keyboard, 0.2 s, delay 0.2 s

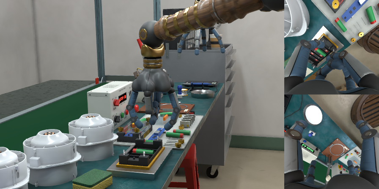R 295 151 1984, 0 100 0, -32 0 -95, 195, tips 0 -110 179, 109 0 179, 0 109 179, -109 0 179. L 27 320 1192, -1 100 0, 30 0 95, 0, tips 0 -13 160, 44 0 179, 0 24 112, -44 0 179. Base. Camera 426, -1 18 98, 100 3 0

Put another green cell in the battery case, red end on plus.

L> d23 r1 w44 thumb 0 0 -1
